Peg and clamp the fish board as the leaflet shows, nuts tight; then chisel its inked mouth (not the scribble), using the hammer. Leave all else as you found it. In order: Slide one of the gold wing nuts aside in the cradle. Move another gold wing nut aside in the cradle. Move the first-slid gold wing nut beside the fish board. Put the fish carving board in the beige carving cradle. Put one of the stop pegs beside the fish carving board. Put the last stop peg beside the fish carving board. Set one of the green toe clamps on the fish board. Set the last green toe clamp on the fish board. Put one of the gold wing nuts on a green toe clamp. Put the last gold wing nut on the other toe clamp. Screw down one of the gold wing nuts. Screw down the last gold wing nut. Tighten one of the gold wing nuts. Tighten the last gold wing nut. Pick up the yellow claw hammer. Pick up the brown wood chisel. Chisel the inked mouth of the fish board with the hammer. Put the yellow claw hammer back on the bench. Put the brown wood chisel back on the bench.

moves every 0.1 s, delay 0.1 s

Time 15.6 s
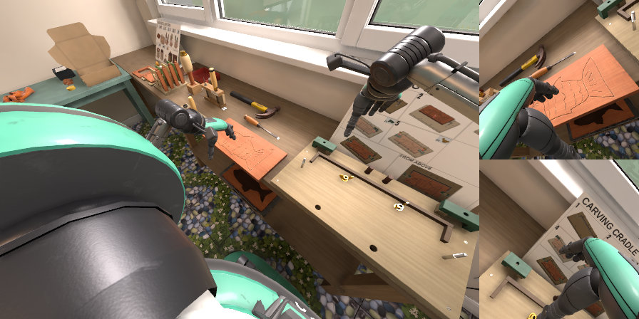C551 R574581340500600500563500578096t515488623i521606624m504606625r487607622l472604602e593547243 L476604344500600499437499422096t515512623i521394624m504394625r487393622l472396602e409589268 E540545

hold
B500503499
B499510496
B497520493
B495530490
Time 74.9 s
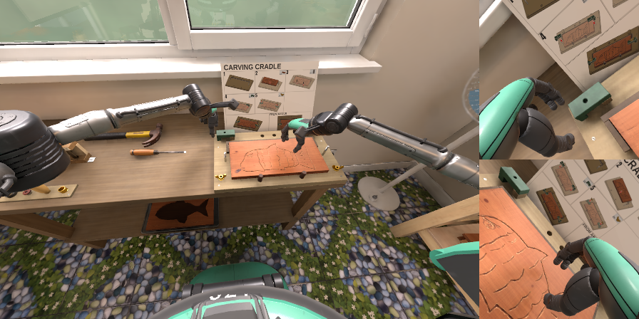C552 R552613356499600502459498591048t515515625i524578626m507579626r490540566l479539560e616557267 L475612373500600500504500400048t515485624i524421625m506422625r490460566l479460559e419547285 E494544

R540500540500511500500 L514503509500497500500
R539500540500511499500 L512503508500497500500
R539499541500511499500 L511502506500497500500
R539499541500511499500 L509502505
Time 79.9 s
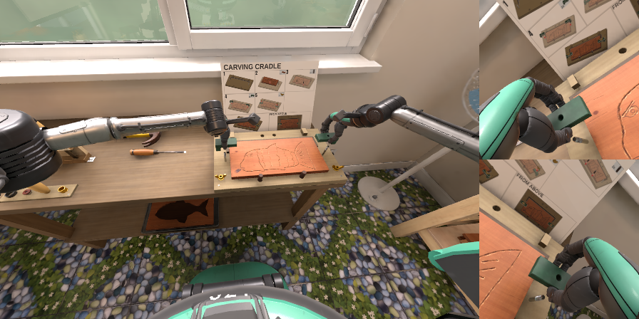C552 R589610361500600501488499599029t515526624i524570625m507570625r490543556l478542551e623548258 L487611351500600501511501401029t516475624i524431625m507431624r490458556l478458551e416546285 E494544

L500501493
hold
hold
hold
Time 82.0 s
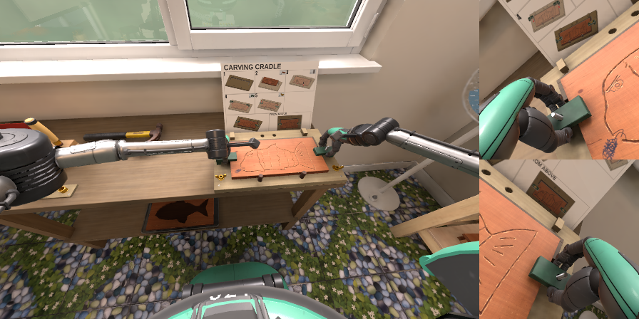C552 R589622355500600501489499599029t515526624i524570625m507570625r490543556l478542551e624549256 L487623345499600505511505401029t516475624i524431625m507431624r490458556l478458551e416552283 E494544

R500500500t501504499i500497499m500497499 Lt500495499i500503500m500502500
Rt500499500i500501500m500501500 Lt500501500i500499500m500499500
Rt500499500i500501500 Lt500501500i500499500
Rt500499500i500502500m500502500 Lt500502500i500498500m500498500
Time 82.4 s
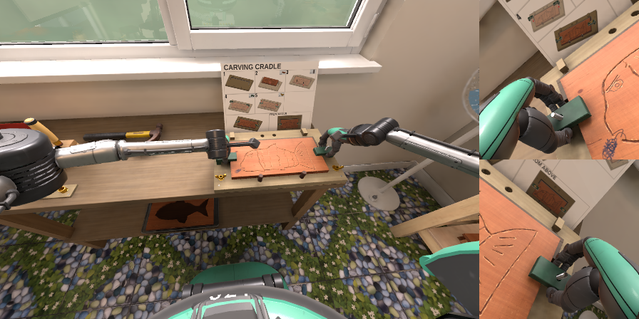C552 R589622355500600500489500599032t515524624i524571625m507571625r490543556l478542551e624549256 L487623345499600505511505401032t516477624i524430625m506430625r490458556l478458551e415552283 E494544

Rt500498500i500502500m500502500 Lt500502500i500498500m500498500
Rt500497500i500503500m500503500 Lt500503500i500497500m500497500
Ri500502500m500501500 Lt500503500i500498500m500499500r500501501l500501501
Rt500498500r500499502l500499501 Lm500499500r501503503
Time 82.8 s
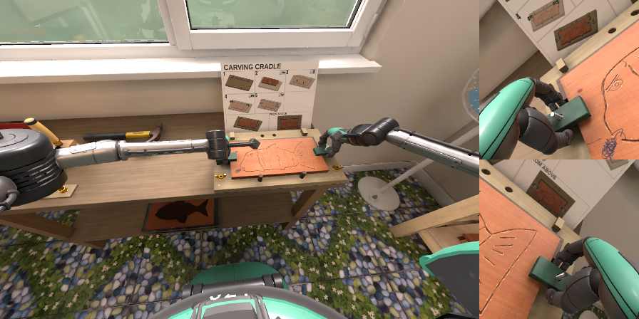C552 R589622355500600500489499599037t515522624i524574625m507574625r490543556l478542551e624549256 L487623345499600505511505401037t516479624i524427625m506427625r490458556l478458551e416553283 E494544

Rt500498500r500498506l501498505 Li499499500r500501506l501502505
Rm500501500r500499504l500498504 Lr500501505l501501504
Rr500497504l501498504
Rr500498504l500499504 Lm500499500r500500502l501501503
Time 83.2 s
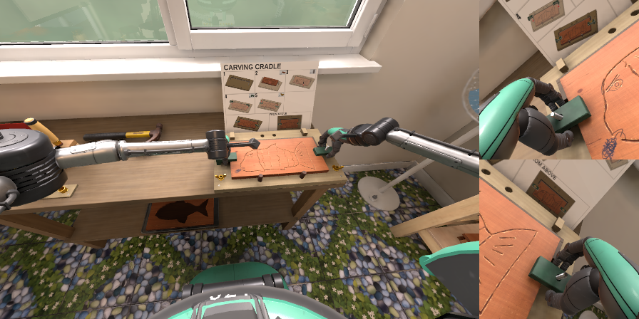C552 R589622355500600501489499599039t515520624i524574625m507574625r490541561l478540555e624549256 L487623345499600505511505401039t515481624i524426625m506426625r490460562l478460555e416553283 E494544

R500498500t500502500i500497500m500497500r500499505l501500504 L499498500t500497500i500503500m500502500r500500504l501501504
R500488499t500504500i500495500m500495500 L499488500t500495500i500505500m500504500e498491502
R501478497r500501502 L499478497
R505475487t500504500i499496500m500496500 L498474486499500500500t499500500i501500500m500499500
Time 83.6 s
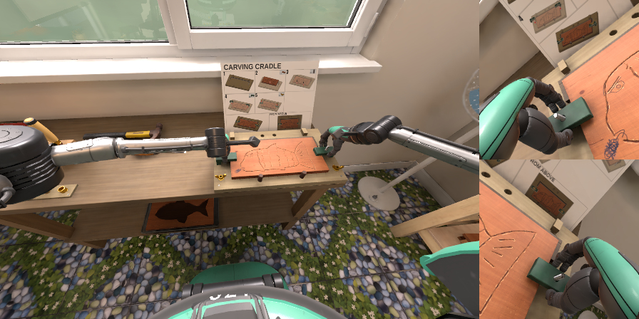C552 R589619355500600501489499599034t515522624i524571625m507571625r490540566l479539559e624548255 L487620345499600505511505401033t516477624i523430625m506429625r490460566l479461559e415551283 E494544

R510478475t501503500 L496477473498500500500t500495500i500502500m500502500
R514487465t501510498i499495499m500495499r500500497l500500498 L495485464498500499500t500489498i499506499m500505499r500500497l500499498
R515497462t500499500i500498500m500499500r499500500l500500501 L494496460497500499500t500501500i500501500m500500501r500500501l500499500e484498491
R511503471499499500500t500498501i500501500m500501500r500500501l500500501 L495504468t500496499i500503500m500502500r500499500e490499494
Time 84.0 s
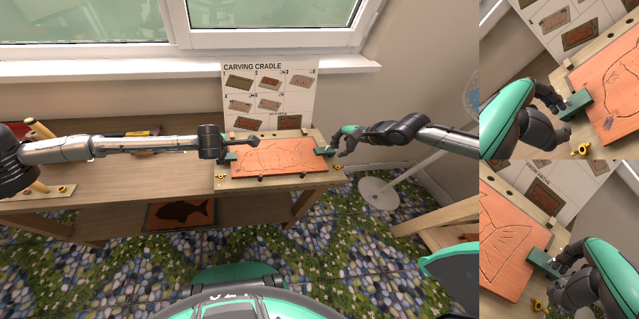C552 R593612346500600501489499599025t515527624i523567625m507567625r490540565l479539559e628537247 L486612336500600503511503401025t515472624i523432625m506431625r490460565l479461559e409547280 E494544

R507507483 L497508481498499500500t500505501i501498501m500499501r500500502
R503506492 L499506492i500499500
hold
hold
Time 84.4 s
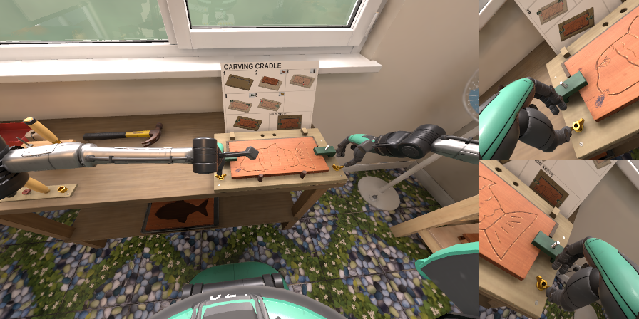C552 R596614337500600500488500599028t515525625i523568625m507568625r490540566l479539560e629530241 L484614326500600501512501401027t515474624i524432625m506431625r490460566l479460559e406548278 E494544

R500500500
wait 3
R500500500
hold
R500500500
hold
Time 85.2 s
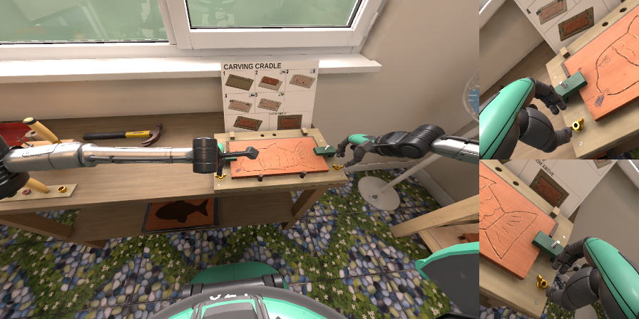C552 R596614337500600500488500599028t515525625i523568625m507568625r490540566l479539560e629530242 L485614326500600501512501401028t515475624i524432625m506431625r490460566l479460559e406548279 E494544

hold
R501504501500506500500 L500509499500498500500
R501509502500511500500 L499518499500495500500
R500515502500514500500 L499521500499495500500
R500519501501513500500 L500520500
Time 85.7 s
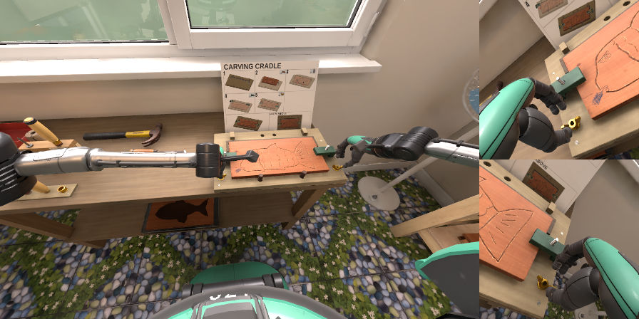C552 R596616337500600500496500600028t515525625i523568625m507568625r490540566l479539560e629531243 L484618326500600500515500401028t515475624i524432625m506431625r490460566l479460559e407550279 E494544

R500522500501509500500 L500518500500499500500
R500522500 L500516499
R500515500 L500509500
L500504500
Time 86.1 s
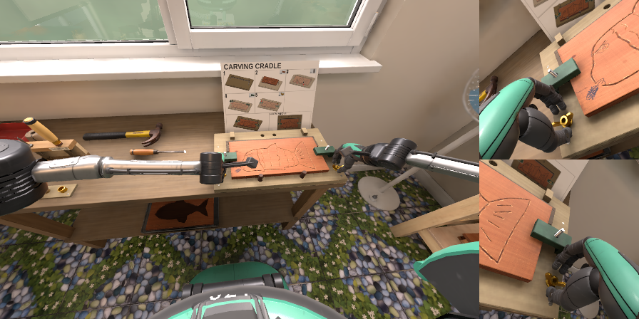C552 R596626338500600500510500600028t515525625i523568625m507568625r490540566l479539560e628537245 L484626326500600500518500402028t515475624i524432625m506431625r490460566l479460559e409554278 E494544

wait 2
R500500500
Rt500504500i500498500m500498500 Lt500497500i500502500m500503500
Rt500506500i500496500m500496500 Lt500495500i500504500m500505500
Ri500496500m500496500 Li500504500m500505500
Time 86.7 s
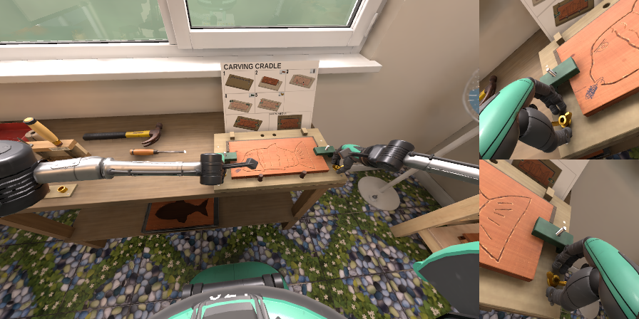C552 R596626338500600501509499600028t515525625i523568625m507568625r490540566l479539560e628538246 L484627326500600500518500402027t515475624i524432625m506432625r490460566l479460559e409555278 E494544

Rt500505500i500496500m500495500 Lt500495500i500504500m500505500
Rt500505500i500496500m500496500 Lt500496500i500504500m500505500
Rt500505499i500495500m500495500 Lt500496500i500504500m500505500
R500500500t500506499i500495500m500495500 Lt500495500i500505500m500505500
